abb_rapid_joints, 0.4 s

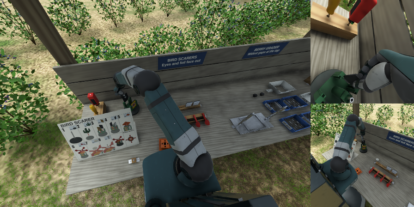R joints -28 52 74 30 -25, 644 309 163, -4 -31 -95, 64 72 -26, 0, tips 15 32 125, 20 46 120, 7 47 118. Torso joints 709. Base. Camera 13 160 852, 59 -11 -80, -17 -98 0
MoveAbsJ [-27.9,52.2,73.6,30.4,-25.1], vmax, fine, tool0;
g_MoveTo 0.0;
Set_thumb [15.2,32.4,125.3];
Set_index [20.2,46.3,120.4];
Set_middle [6.6,46.6,117.7];
Set_torso [708.7];
Set_base [0.0,0.0,0.0];

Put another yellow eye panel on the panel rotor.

MoveAbsJ [-26.6,54.8,72.3,29.6,-15.5], vmax, fine, tool0;
Set_thumb [16.2,44.8,121.8];
Set_index [19.9,42.6,118.5];
Set_middle [5.2,41.6,114.3];
